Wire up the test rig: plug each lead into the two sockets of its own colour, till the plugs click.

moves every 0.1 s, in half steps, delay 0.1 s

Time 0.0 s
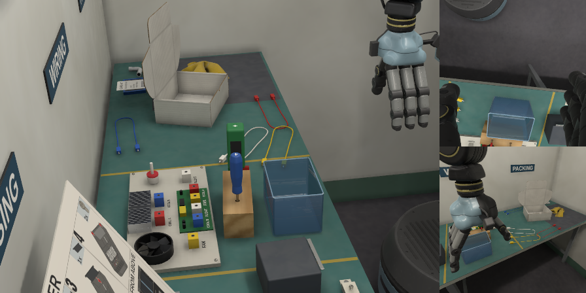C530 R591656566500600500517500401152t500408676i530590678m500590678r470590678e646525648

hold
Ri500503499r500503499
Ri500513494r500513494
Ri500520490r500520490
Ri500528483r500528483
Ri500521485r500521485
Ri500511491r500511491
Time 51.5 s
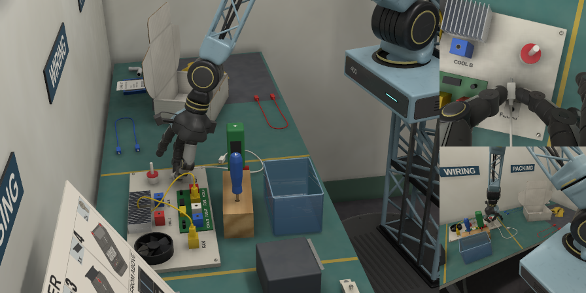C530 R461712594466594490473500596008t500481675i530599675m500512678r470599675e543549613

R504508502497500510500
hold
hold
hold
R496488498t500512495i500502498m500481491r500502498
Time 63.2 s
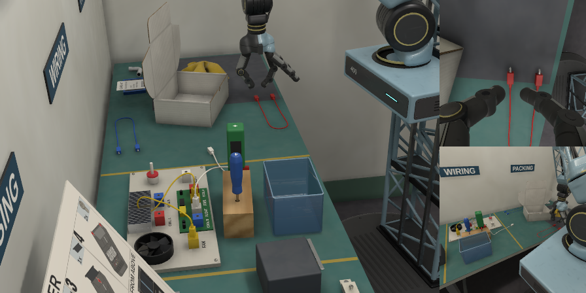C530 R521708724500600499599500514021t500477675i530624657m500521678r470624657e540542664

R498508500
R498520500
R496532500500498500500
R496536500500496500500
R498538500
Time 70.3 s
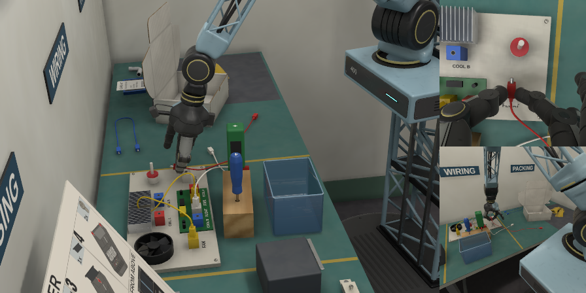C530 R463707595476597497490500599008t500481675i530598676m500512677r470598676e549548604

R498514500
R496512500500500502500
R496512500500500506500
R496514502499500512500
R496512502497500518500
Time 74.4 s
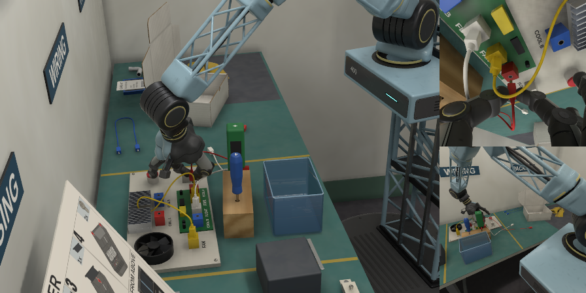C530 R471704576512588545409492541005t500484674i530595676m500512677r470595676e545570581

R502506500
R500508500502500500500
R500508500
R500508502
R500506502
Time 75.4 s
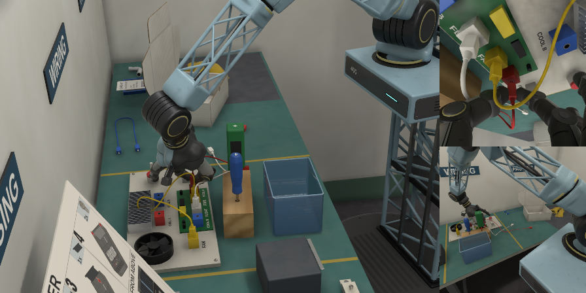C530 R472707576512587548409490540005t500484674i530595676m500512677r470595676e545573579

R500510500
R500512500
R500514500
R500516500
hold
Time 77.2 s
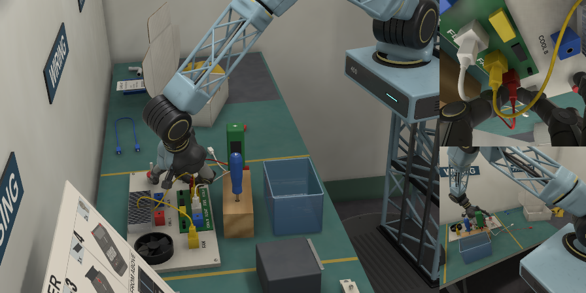C530 R471709576512587548409490540005t500484673i530595676m500513677r470595676e544574579

R500496500
hold
hold
R500502500t500531483i500502499m500452466r500502499
R500506500t500517493i500513494m500472484r500513494
R500506500t500499500i500519490m500498498r500519490
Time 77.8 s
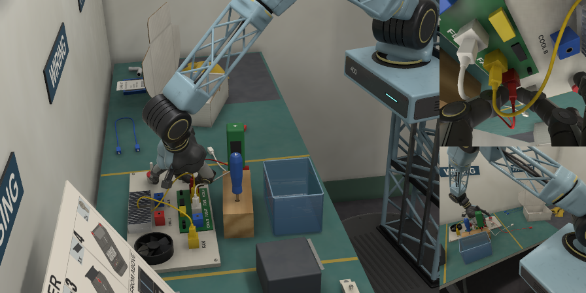C530 R471709576512587548409490540006t500484674i530599674m500513677r470599674e544574579

Rt500492502i500521487m500509501r500521487
R500504500t500491502i500514490m500509501r500514490
Rt500492502i500509493m500509501r500509493
R500498502t500496501i500506495m500503501r500506495
R500496500t500499500i500504496r500504496
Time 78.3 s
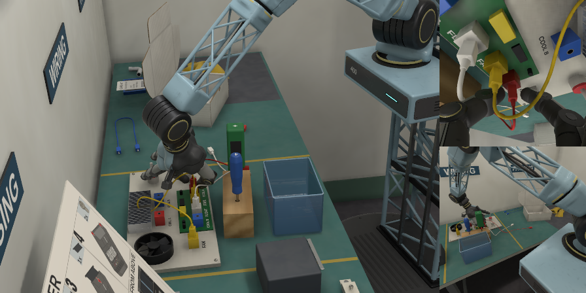C530 R471709576512587548409490540024t500476676i530621661m500523678r470621661e544574579

R500492498t500501500i500503497r500503497
R500486496m500499500
R498478492
R497470490500502500500
R498468494498508500500
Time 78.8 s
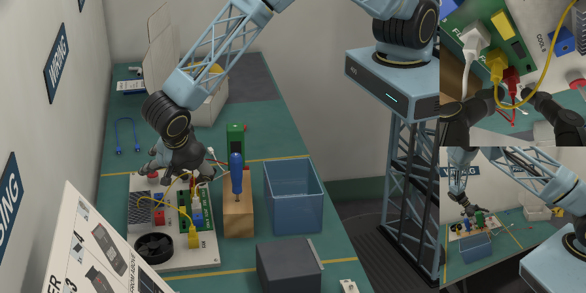C530 R471705575512587548409490540023t500476676i530624657m500522678r470624657e545573579

R500470504496516500500
R503462520496530502500
R508452534494544504500
R515454553490552503500
R521464567490554503500
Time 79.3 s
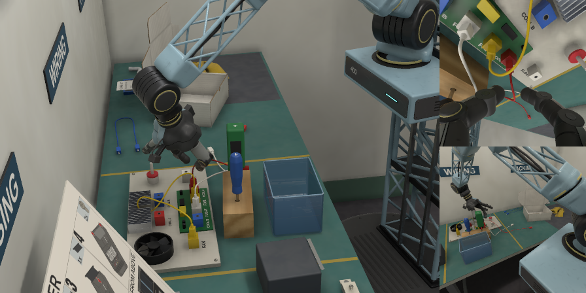C530 R473695579521589539423490563023t500476676i530624657m500522678r470624657e545567584

R524478575492554506500
R526488577492554506500
R526496579494556508500
R526500579494556508500
R528504578496554508500
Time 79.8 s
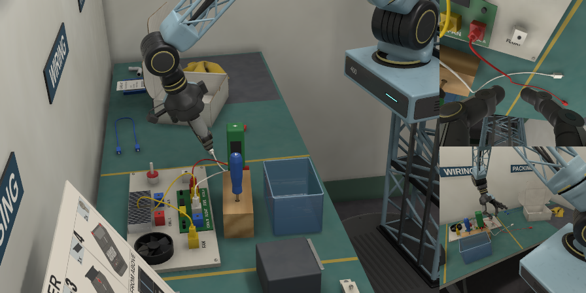C530 R480691599530594518465493594023t500476676i530624657m500522678r470624657e547554599

R528506578495554510500
R528508578497554510500
R530508578497554510500
R528510576499554510500
R528510576501554510500
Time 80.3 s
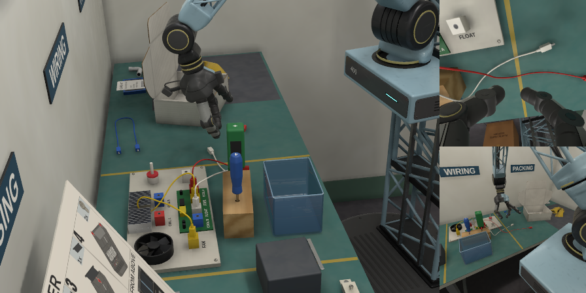C530 R488693619526597500517496599023t500476676i530624657m500522678r470624657e550545611

R530512574501554510500
R530512574503554510500
R528512574505556510500
R528512572505554510500
R530512572506554508500
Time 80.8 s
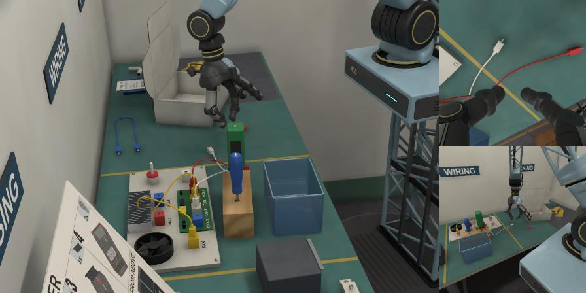C530 R495697639514599492564497577023t500476676i530624657m500522678r470624657e553539619

R530512574508554506500
R528516572508554506500
R529518570510554506500
R529520568510554506500
R527522563510552505500
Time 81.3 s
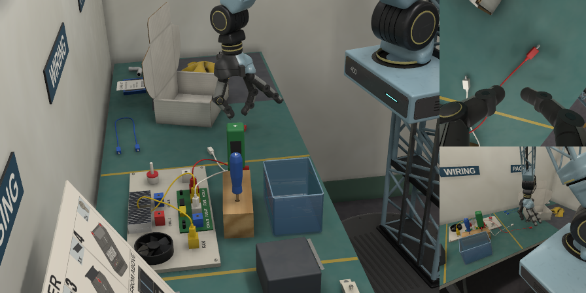C530 R504701660502600494595500530023t500476676i530624657m500522678r470624657e554536625

R521526553510544503500
R516526539508536502500
R511520523506524500500
R505514512504514500500
R500508504502506500500
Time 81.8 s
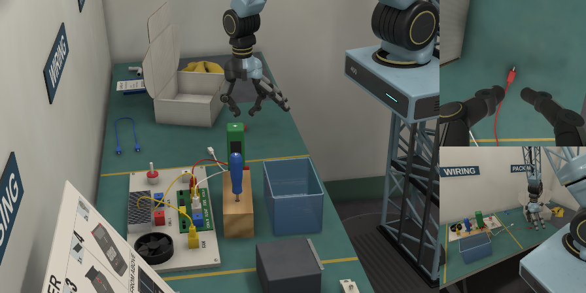C530 R508707669500600499600500502023t500476676i530624657m500522678r470624657e549539625

hold
R500500500
hold
R500502500500502500500
R500510500500506500500
R498520500500512500500
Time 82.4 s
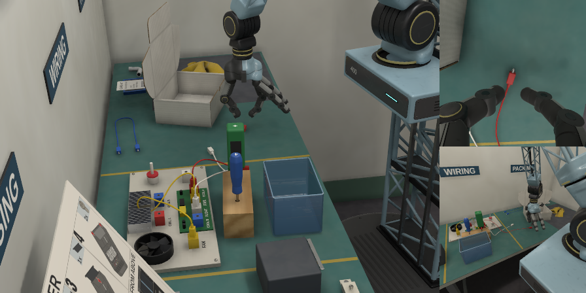C530 R508708669500600500600500499023t500476676i530624657m500522678r470624657e548541624

R496530500500518500500
R496536500500520500500
R498538502500518500500
R500534502500512500500
R500524500500506502500
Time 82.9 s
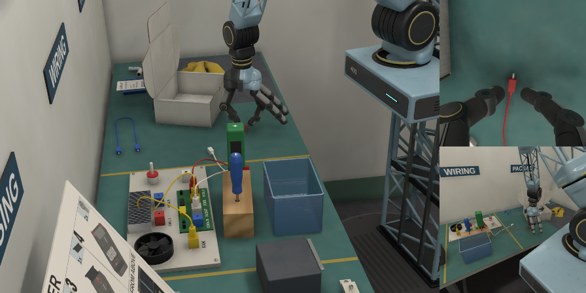C530 R507716669500600500599500485023t500476676i530624657m500522678r470624657e541546624

R500516500
hold
hold
hold
Rt500503500m500497500
R498504500t500504500m500495500
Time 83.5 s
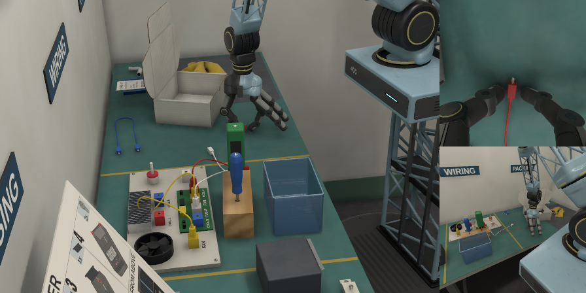C530 R507719669499600500598501482022t500476676i530624657m500522678r470624657e538548626

hold
Rt500505500m500495500
Rm500495500
Rt500505500m500495500
Rt500505500m500495500
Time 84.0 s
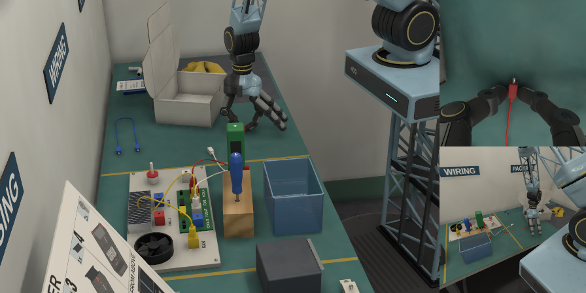C530 R506719670499600500598501482013t500480676i530624657m500516678r470624657e538548626

Rt500502500m500498500
R504506498t500504499i500499501m500495498r500499501
Rt500507497i500493506m500490495r500493506
Rt500510496m500486494
Ri500492506r500492506
Rt500510496i500492506r500492506
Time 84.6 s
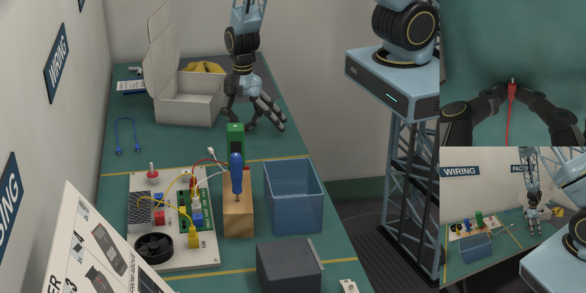C530 R507719669498600500598502482008t500481676i530620661m500513677r470620661e538547626

Ri500492506r500492506
R502506500i500492505r500492505
Ri500492505r500492505
R502508498i500492505r500492505
Ri500492505r500492505
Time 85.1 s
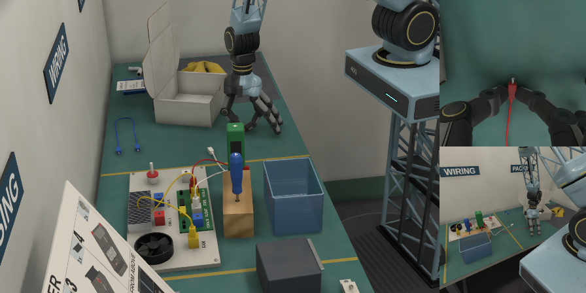C530 R507720669498600500598501482008t500482675i530608670m500513677r470608670e538548627

Ri500492504m500487495r500492504
hold
hold
R502496498500494496500i500496501r500496501
R498482492502484496500
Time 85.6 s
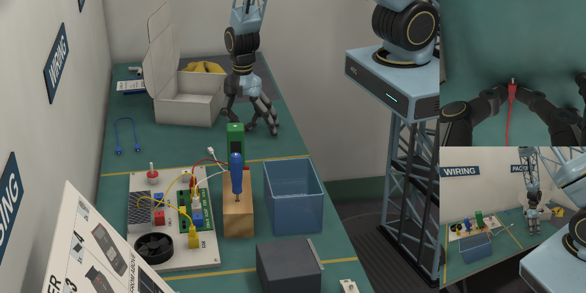C530 R507720669498600500598502482008t500482675i530597675m500513677r470598675e538548626

R487458475504470498500
R476444459506456500500
R467450440506448500500
R458462426506446500500
R452474419508446502500
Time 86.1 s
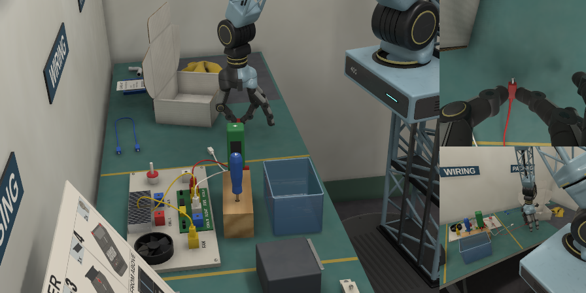C530 R502709661499600503599501513008t500482675i530594676m500513678r470594676e548543617

R452482417508446502500
R452490417506446504500
R452494417506446504500
R454496418506446506500
R454498416504446506500
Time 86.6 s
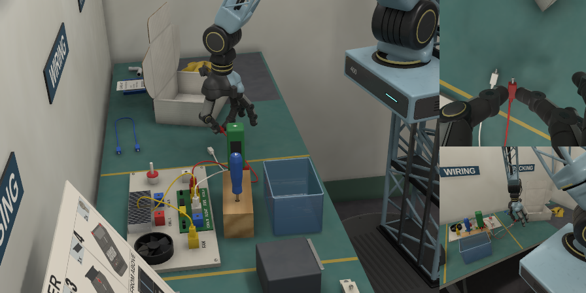C530 R489705640494599509580500560008t500482675i530594676m500513678r470594676e556543606

R452498417504446506500
R452500417504446506500
R454500416502444508500
R452500419502446508500
R452500421500448508500
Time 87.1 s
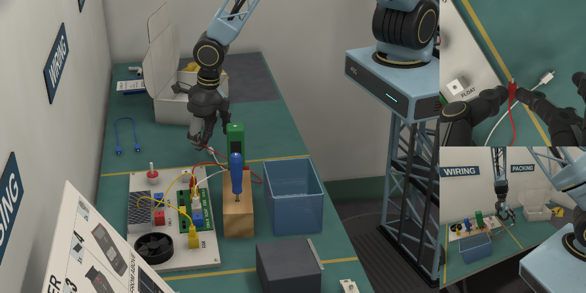C530 R474704615483598506535500594008t500482675i530594676m500513678r470594676e556545601

R456504422500448508500
R461504434500454508500
R469506448498464506500
R478508465498476504500
R487508481498486502500
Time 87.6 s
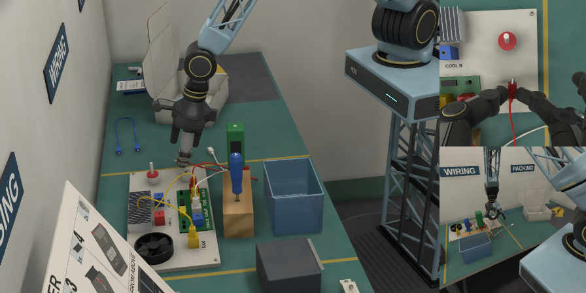C530 R463706597476597499494500600008t500482675i530594676m500513678r470594676e550548604

R494504494498494502500
hold
hold
hold
R502502500
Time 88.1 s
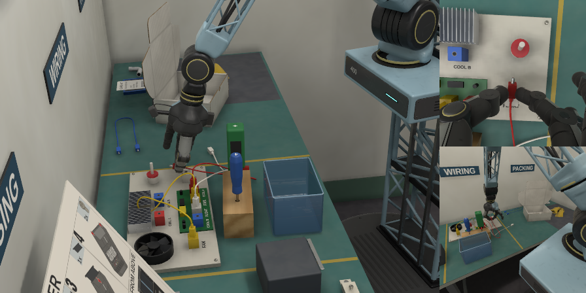C530 R462707595476597497490501599008t500482675i530594676m500513678r470594676e549548605

R504506500
R504510500
R500514500
R498514500
R496512500
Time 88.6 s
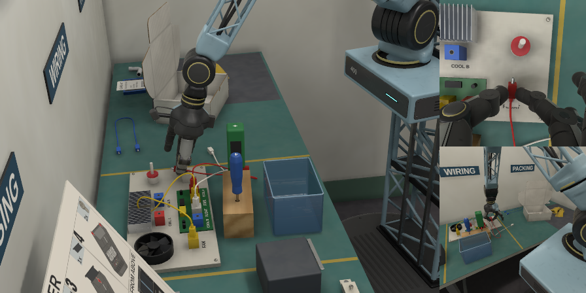C530 R463709595476597497490501599008t500482675i530594676m500513678r470594676e548549605

R496512500500500506500
R494514500499500512500
R496514500499500518500
R500512500497500520500
R502514500497500518500m500486494
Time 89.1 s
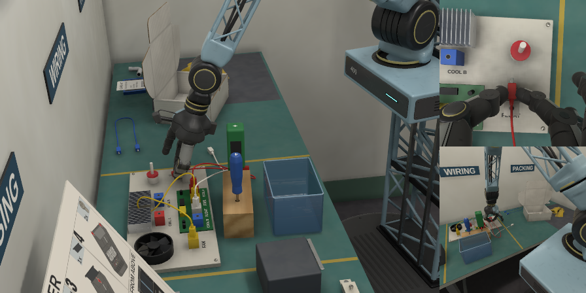C530 R461712595465593496490500599008t500482675i530594676m500513678r470594676e546550606

R502516502497500516500
hold
R502502502
hold
hold
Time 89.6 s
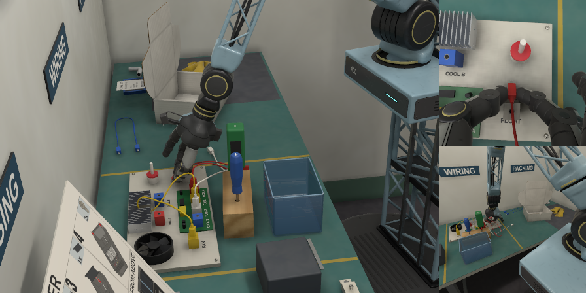C530 R461714595458591495490501599008t500482675i530594676m500513678r470594676e544550609

hold
hold
R496488500
R490478499t500518493i500505498m500472486r500505498
R490470497502494496500t500530485i500506498m500456471r500506498
R496466496503488490500t500536479i500504499m500447460r500504499
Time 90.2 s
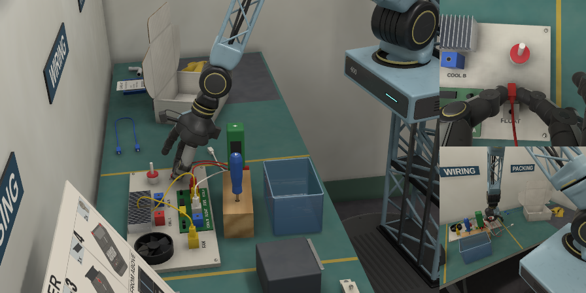C530 R460711595458591495489501599007t500483675i530596675m500513678r470596675e546548609

R498448494505478482500i500499501m500447459r500499501
R499430488507468474500t500535479i500496502r500496502
R504422468512462471500
R509428448516460469500
R512446427518460469500
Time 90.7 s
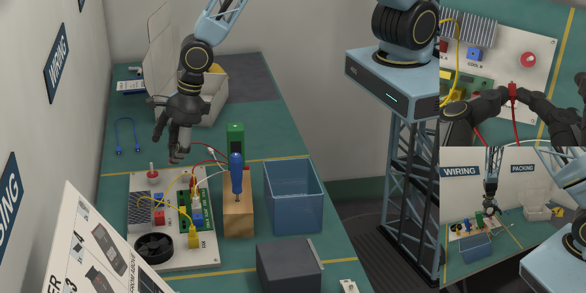C530 R461695590479598493464499593005t500484674i530596676m500513677r470596676e553543609

R508466412519460471500
R497478406521458471500
R485480403523458473500
R475488409525462477500
R470500412525462479500
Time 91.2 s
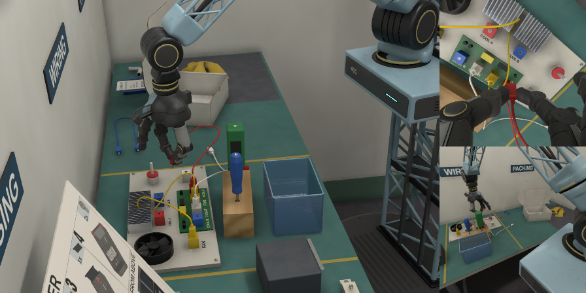C530 R461687570503600507434496575005t500484674i530596676m500513677r470596676e549553598

R474526427527464481500e441604449
R479556443527464483500e432610466
R484570463525468487500e443604469
R491568480521472489500
R499552490516478493500
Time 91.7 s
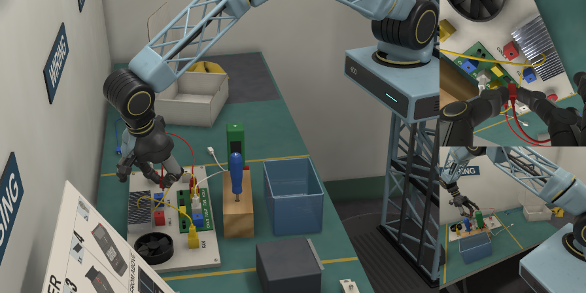C530 R454697553512593536412494546005t500484674i530596676m500513677r470596676e533584583

R500534496510486497500
R500518498506492500500
hold
R500502500500500500500
hold
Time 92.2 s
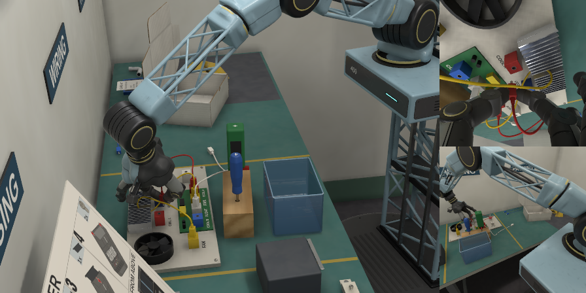C530 R454703552511589544407493537005t500484674i530596676m500513677r470596676e532590580

hold
R496500494498502502500
R491500484496504502500
R487502477496506502500
R487506479496504502500
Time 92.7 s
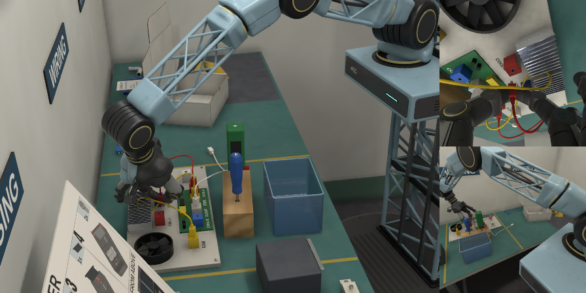C530 R453703550511590542408493539005t500484674i530596676m500513677r470596676e532591580

R493506488
R496506496
R500506500
R500508500
R500508502
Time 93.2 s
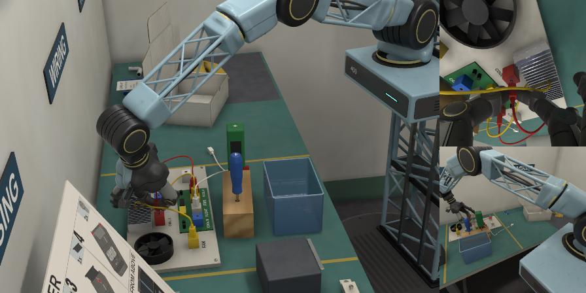C530 R451705547511591540409493541005t500484674i530596676m500513677r470596676e530594579

R500508502
R502506504
R504506506
R502506506
R500508502
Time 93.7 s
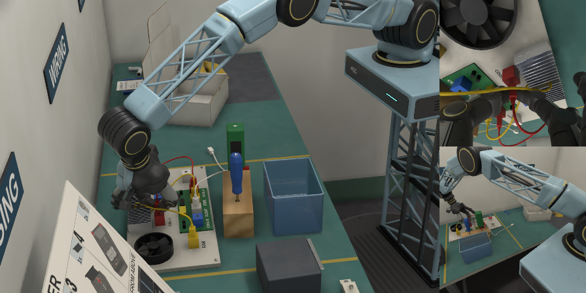C530 R452706548511591540409493541005t500484674i530596676m500513677r470596676e530594579

R500510500
R500512500
R500514500
R500516500
hold
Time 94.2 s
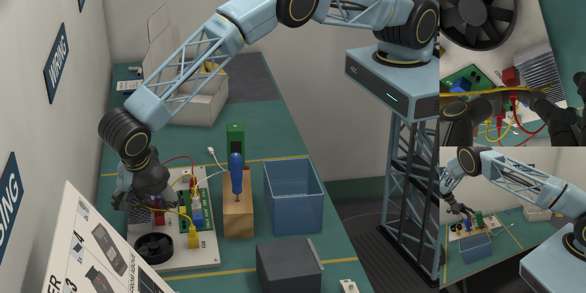C530 R451707547511591540409493541005t500485674i530596676m500513677r470596676e530595579

R502514502
hold
hold
R500520502
R502526502
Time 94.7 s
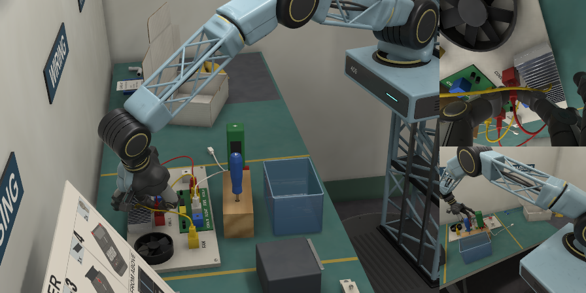C530 R451707547511591540409493541005t500485674i530596676m500513677r470596676e530595579

R502526502
hold
hold
R500522500
R500524502
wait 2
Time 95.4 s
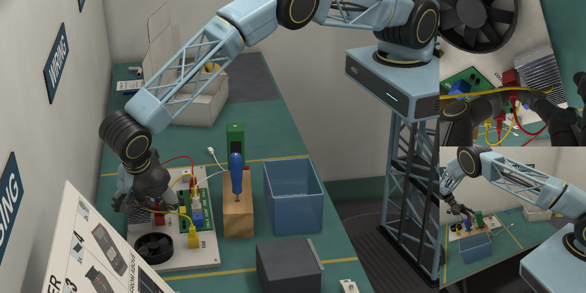C530 R452709547510591540409492541005t500485674i530596676m500513677r470596676e530596579

R500510502
R500498502
R500496502
hold
R500496500
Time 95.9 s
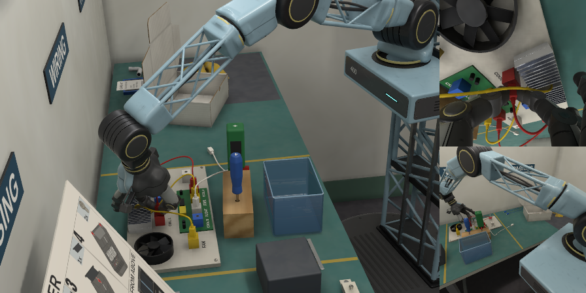C530 R452708548511591540409493541005t500485674i530596676m500513677r470596676e530595579

hold
Ri500499500m500447461r500499500
R500502500t500526487i500507497m500459474r500507497
R500508500t500507497i500519489m500485492r500519489
Rt500493501i500519488m500506500r500518489
R500506500t500491502i500516489m500508501r500516489
R500504500t500491502i500514490m500509501r500514489
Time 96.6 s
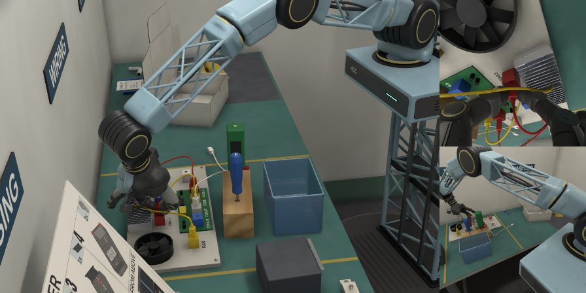C530 R451709548511591540409493541011t500482674i530613666m500516677r470612667e530596579

Rt500494501
R502496502t500498500i500506495m500502500r500506495
R500496502r500503498
R500492498t500501500m500499500
R498486496
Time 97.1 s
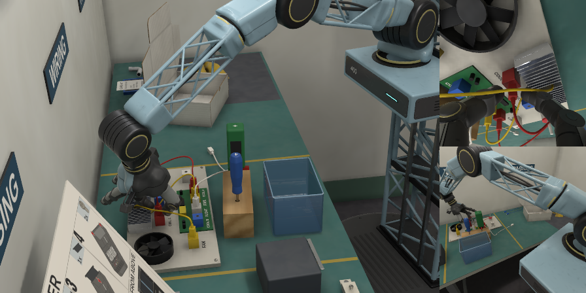C530 R452708548511591540409493541024t500475676i530625657m500522678r470625656e530595579

R498476494
R498470492500502500500
R498468496500508500500
R498468504498516500500
R497458524494530502500
